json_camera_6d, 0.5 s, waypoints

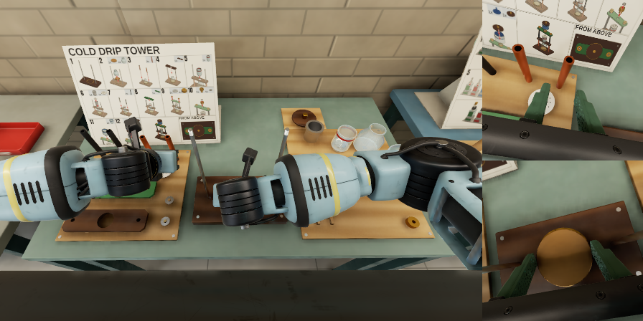R -2 81 568, 0 8 100, 100 1 0, 80. L -204 -17 593, -1 -18 98, 100 0 1, 37. Base. Head 0 55. Camera 571, 0 -57 -82
{"right": {"position": [-0.002, 0.081, 0.568], "rotation": [0.008, -0.997, 0.075, 1.000, 0.008, -0.002], "gripper": 0.080}, "left": {"position": [-0.204, -0.017, 0.593], "rotation": [0.001, -0.983, -0.183, 1.000, 0.000, 0.007], "gripper": 0.037}, "base": [0.000, 0.000, 0.000], "head": [-0.001, 0.960]}

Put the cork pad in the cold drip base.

{"right": {"position": [-0.004, 0.076, 0.573], "rotation": [0.008, -0.997, 0.074, 1.000, 0.008, 0.005], "gripper": 0.070}, "left": {"position": [-0.204, -0.017, 0.593], "rotation": [0.001, -0.983, -0.182, 1.000, 0.000, 0.007], "gripper": 0.037}, "base": [0.000, 0.000, 0.000], "head": [-0.001, 0.960]}
